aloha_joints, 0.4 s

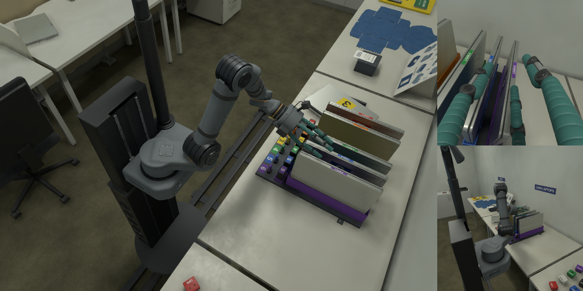R joints -29 -45 21 131 -115 75 -110, 550 344 296, 93 1 -37, 32 -51 80, 60. Torso joints 760. Base. Camera 591 -434 1192, -33 51 -79, 84 54 0
[-0.506, -0.780, 0.369, 2.286, -2.012, 1.301, -1.916, 0.47, 0.760, 0.000, 0.000, 0.000]

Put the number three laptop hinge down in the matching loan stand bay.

[-0.509, -0.778, 0.373, 2.281, -2.010, 1.302, -1.920, 0.47, 0.760, 0.000, 0.080, 0.000]
